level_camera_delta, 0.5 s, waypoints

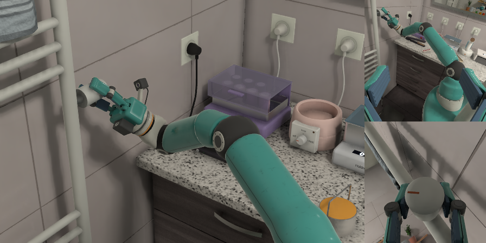R -205 586 1162, -72 -68 -18, -66 56 50, 42. L -22 487 435, 19 11 98, 97 -16 -17, 96. Camera 1776, 0 50 87, 100 0 0

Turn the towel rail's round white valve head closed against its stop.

R499500500496500496511 L500500500
